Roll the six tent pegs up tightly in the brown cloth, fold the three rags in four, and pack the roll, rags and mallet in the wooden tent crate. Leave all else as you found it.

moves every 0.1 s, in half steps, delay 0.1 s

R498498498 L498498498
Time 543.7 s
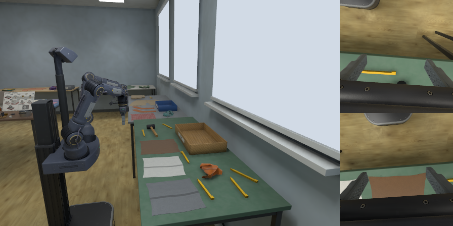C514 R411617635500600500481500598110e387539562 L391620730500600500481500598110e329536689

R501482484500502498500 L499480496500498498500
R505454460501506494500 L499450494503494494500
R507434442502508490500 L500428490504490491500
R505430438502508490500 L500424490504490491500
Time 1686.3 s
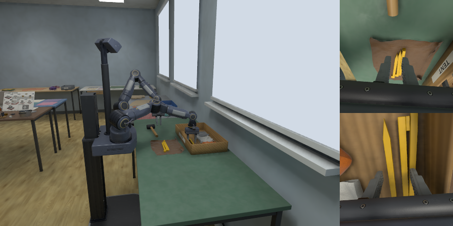C514 R546666652500600500401500484050e470588650 L477638685508592462598500520020e420534736

R504500501
R507500497
R509500498
R508500499
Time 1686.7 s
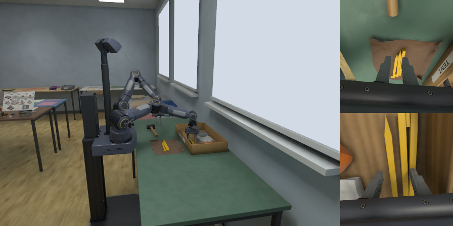C514 R547666653500600500401500484050e471588650 L477638685508592462598500520020e420534736

R506500499
R506500501
R506500499
hold
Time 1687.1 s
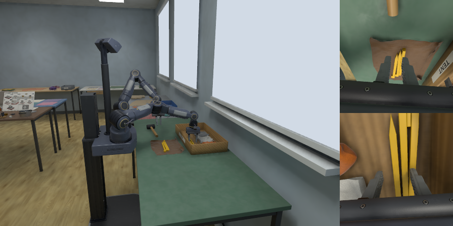C514 R549666653500600500401500484050e472589648 L477638685508592462598500520020e420534736

hold
hold
R498496498
R496492497
R491492494
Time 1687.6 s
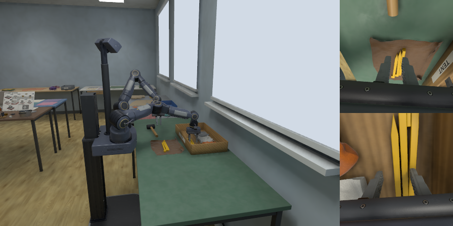C514 R549666653500600500401500484050e473589648 L477638685508592462598500520020e420534736

R487494492500498498503
R485496491
R485496493500500500500
R491498494
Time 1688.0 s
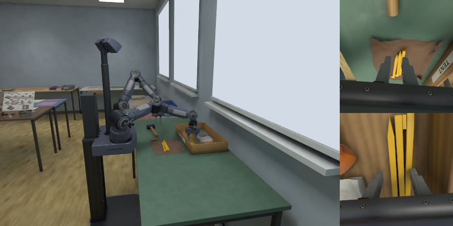C514 R547665652501600500401501483050e470587650 L477638685508592462598500520020e420534736

hold
hold
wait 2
R498500500
R496504499500502500500
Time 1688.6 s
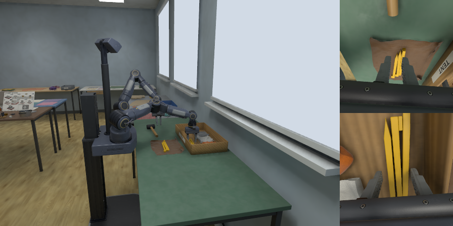C514 R546665652500600500401500484053e470587650 L477638685508592462598500520020e420534736

R496508499
R496510501500504500500
R496510501
R496510499502504500500
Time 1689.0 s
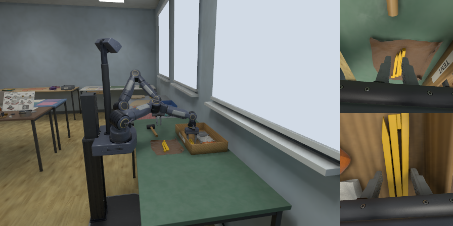C514 R546667652500600500401500486053e470588650 L477638685508592462598500520020e420534736

R496506499
R496502497500502500500
hold
R498498498
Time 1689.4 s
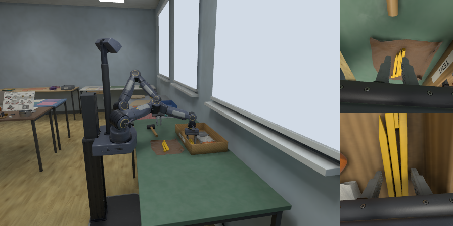C514 R545668652500600500401500488053e470589651 L477638685508592462598500520020e420534736

hold
R498498498500500500494
hold
hold
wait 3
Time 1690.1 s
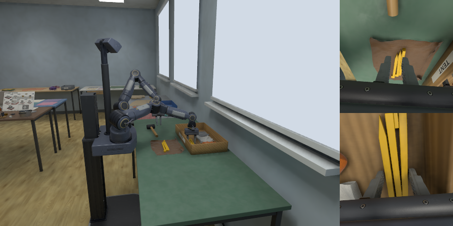C514 R545668652500600500401500488047e469589651 L477638685508592462598500520020e420534736

R498498498500500500495
hold
hold
hold
R498500500500500500495
